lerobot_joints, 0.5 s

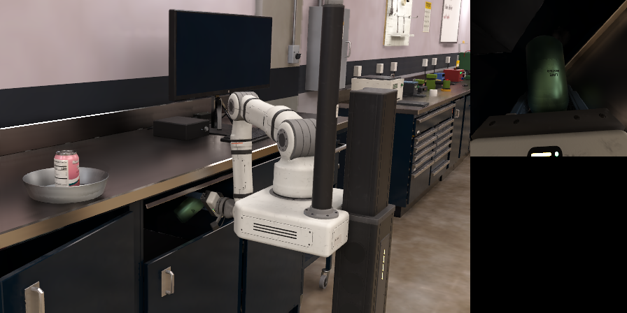R joints 36 78 112 -37 -100 39, 583 -217 839, 100 0 3, -2 71 70, 64. Torso joints 589. Camera -617 1513 1453, 50 -84 -21, -86 -51 3
{"j1.pos": 36.0, "j2.pos": 78.2, "j3.pos": 112.1, "j4.pos": -36.6, "j5.pos": -100.0, "j6.pos": 38.7, "grip.pos": 58, "t1.pos": 589.0}

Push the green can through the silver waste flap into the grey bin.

{"j1.pos": 35.5, "j2.pos": 77.3, "j3.pos": 112.2, "j4.pos": -36.1, "j5.pos": -99.7, "j6.pos": 39.5, "grip.pos": 55, "t1.pos": 589.3}
